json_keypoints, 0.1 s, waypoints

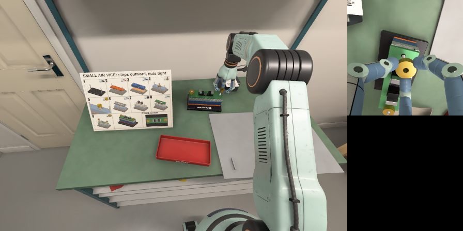R 646 -115 132, 0 0 -100, -91 42 0, 24, tips 0 -19 146, 18 11 146, -18 11 146. Base. Head -5 52. Camera 44 204 700, 61 -5 -79, -9 -100 0
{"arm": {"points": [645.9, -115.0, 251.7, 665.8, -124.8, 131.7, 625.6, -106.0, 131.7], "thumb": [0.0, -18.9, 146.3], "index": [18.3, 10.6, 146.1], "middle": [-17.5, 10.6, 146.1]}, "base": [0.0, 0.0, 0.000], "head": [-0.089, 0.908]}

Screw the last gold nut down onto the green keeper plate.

{"arm": {"points": [647.7, -113.3, 251.5, 661.7, -119.6, 131.6, 634.8, -108.0, 131.4], "thumb": [0.0, -9.8, 142.4], "index": [8.5, 5.0, 140.8], "middle": [-7.7, 4.7, 141.0]}, "base": [0.0, -0.1, 0.000], "head": [-0.085, 0.901]}
